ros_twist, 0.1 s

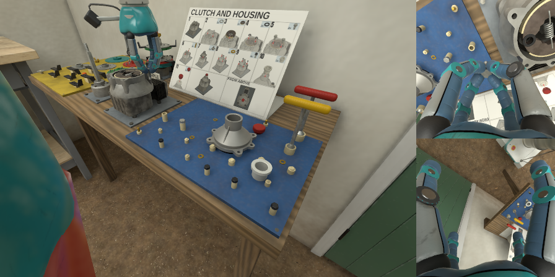R 383 -249 1301, 0 0 -100, 0 100 0, 126, tips 0 -73 123, 72 0 123, 0 72 123, -72 0 123. L 345 517 952, 1 1 -100, -49 87 0, 10, tips 0 11 124, 9 0 123, 0 -12 123, -13 0 123. Base. Head 47 37. Camera 135 63 1090, 54 58 -61, 73 -68 0

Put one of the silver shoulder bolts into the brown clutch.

right_twist: {linear: {x: 0.000, y: 0.000, z: 0.000}, angular: {x: 0.00, y: 0.00, z: 0.00}}
right_gripper: {position: 0.126}
right_thumb: {thumb_x: 0.000, thumb_y: 0.000, thumb_z: 0.000}
right_index: {index_x: 0.000, index_y: 0.000, index_z: 0.000}
right_middle: {middle_x: 0.000, middle_y: 0.000, middle_z: 0.000}
right_ring: {ring_x: 0.000, ring_y: 0.000, ring_z: 0.000}
left_twist: {linear: {x: -0.024, y: 0.125, z: 0.039}, angular: {x: -0.03, y: 0.02, z: 0.51}}
left_gripper: {position: 0.000}
left_thumb: {thumb_x: 0.000, thumb_y: 0.000, thumb_z: 0.000}
left_index: {index_x: 0.000, index_y: 0.000, index_z: 0.000}
left_middle: {middle_x: 0.000, middle_y: 0.000, middle_z: 0.000}
left_ring: {ring_x: 0.000, ring_y: 0.000, ring_z: 0.000}
cmd_vel: {linear: {x: 0.000, y: 0.000}, angular: {z: 0.00}}
head: {pan: 0.00, tilt: 0.00}
